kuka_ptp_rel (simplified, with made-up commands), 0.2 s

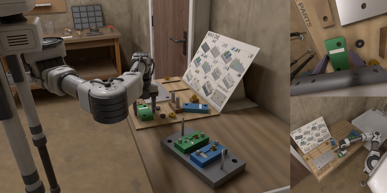R joints 72 90 -91 136 89 -90 -19, 575 -23 25, 0 0 -100, 99 -12 0, 66. Torso joints 612. Base. Camera 305 -868 519, 28 86 -43, 94 -33 -5

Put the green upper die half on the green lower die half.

PTP_REL {A1 0.01, A2 0.02, A3 0.09, A4 0.00, A5 0.10, A6 -0.04, A7 -0.02}
GRIP(25.9)
